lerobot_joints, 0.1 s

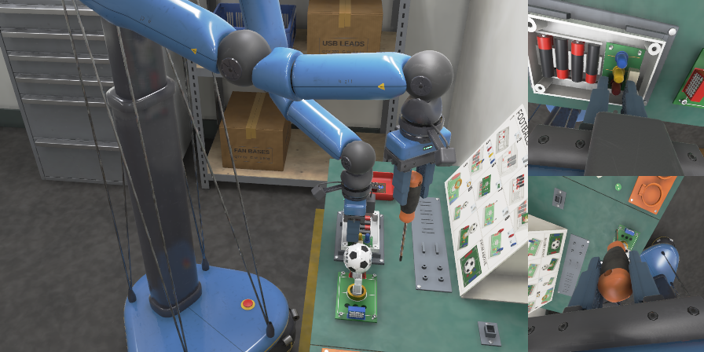R joints -17 65 38 0 -102 -142, 714 -20 386, 0 0 -100, -36 -93 0, 33. L joints -10 11 72 0 -82 46, 487 143 44, 0 0 -100, 59 -81 0, 20. Torso joints 832. Base. Camera 1123 -775 1045, -57 56 -60, 72 70 -3
{"right_j1.pos": -17.2, "right_j2.pos": 65.0, "right_j3.pos": 37.6, "right_j4.pos": -0.3, "right_j5.pos": -102.4, "right_j6.pos": -141.5, "right_grip.pos": 35, "left_j1.pos": -10.2, "left_j2.pos": 10.5, "left_j3.pos": 71.8, "left_j4.pos": 0.0, "left_j5.pos": -82.1, "left_j6.pos": 46.1, "left_grip.pos": 22, "t1.pos": 832.0, "forward.pos": 0.0, "left.pos": 0.0, "turn_left.pos": 0.0}

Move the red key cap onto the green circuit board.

{"right_j1.pos": -17.2, "right_j2.pos": 65.0, "right_j3.pos": 37.7, "right_j4.pos": -0.3, "right_j5.pos": -102.5, "right_j6.pos": -141.5, "right_grip.pos": 0, "left_j1.pos": -10.2, "left_j2.pos": 10.5, "left_j3.pos": 71.8, "left_j4.pos": 0.0, "left_j5.pos": -82.2, "left_j6.pos": 46.1, "left_grip.pos": 25, "t1.pos": 832.0, "forward.pos": 0.0, "left.pos": 0.1, "turn_left.pos": 0.0}
